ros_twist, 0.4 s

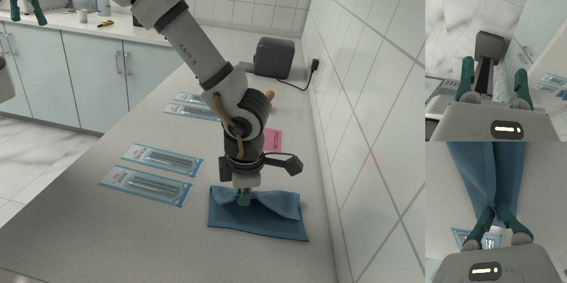R 106 -698 59, 14 -10 -98, -95 -30 -10, 3. L 402 -10 255, 0 0 -100, 0 -100 0, 72. Camera -295 -698 441, 82 15 -55, 23 -97 9

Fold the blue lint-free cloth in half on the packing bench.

right_twist: {linear: {x: -0.060, y: 0.020, z: -0.058}, angular: {x: 0.03, y: -0.15, z: -0.41}}
right_gripper: {position: 0.001}
left_twist: {linear: {x: -0.001, y: 0.000, z: 0.000}, angular: {x: 0.00, y: 0.00, z: 0.00}}
left_gripper: {position: 0.072}
